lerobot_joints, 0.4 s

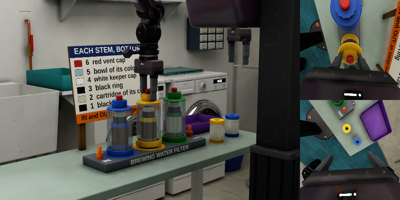R joints 30 94 -36 123 -83 -1 59, 336 -400 1086, 0 0 -100, 88 -47 0, 110. L joints 102 2 -128 97 -52 8 -96, 412 -10 986, 0 0 -100, 99 -17 0, 47. Torso joints 891. Base. Camera -693 1011 1218, 72 -67 -16, -68 -73 0
{"right_j1.pos": 29.5, "right_j2.pos": 94.3, "right_j3.pos": -36.1, "right_j4.pos": 123.1, "right_j5.pos": -82.6, "right_j6.pos": -0.6, "right_j7.pos": 58.7, "right_grip.pos": 100, "left_j1.pos": 102.3, "left_j2.pos": 1.7, "left_j3.pos": -127.9, "left_j4.pos": 96.7, "left_j5.pos": -51.6, "left_j6.pos": 7.9, "left_j7.pos": -96.1, "left_grip.pos": 43, "t1.pos": 890.7, "forward.pos": 0.0, "left.pos": 0.0, "turn_left.pos": 0.0}

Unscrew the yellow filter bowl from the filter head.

{"right_j1.pos": 29.5, "right_j2.pos": 94.5, "right_j3.pos": -36.1, "right_j4.pos": 123.3, "right_j5.pos": -82.4, "right_j6.pos": -0.5, "right_j7.pos": 58.7, "right_grip.pos": 100, "left_j1.pos": 95.4, "left_j2.pos": 6.4, "left_j3.pos": -119.5, "left_j4.pos": 95.6, "left_j5.pos": -60.6, "left_j6.pos": 2.2, "left_j7.pos": -53.3, "left_grip.pos": 34, "t1.pos": 890.9, "forward.pos": 0.1, "left.pos": 0.1, "turn_left.pos": 0.0}
